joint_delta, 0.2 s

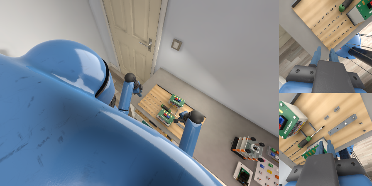R joints -19 -3 114 1 -102 46, 423 -92 128, 15 7 -99, -44 -89 -13, 15. L joints 28 -9 124 20 -110 -72, 377 293 155, 20 -26 -95, -78 -62 0, 30. Torso joints 766. Base. Camera 79 43 874, 36 32 -88, 66 -75 0

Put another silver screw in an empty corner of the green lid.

R568492456496519303500 L499500500499500500500 B500500500
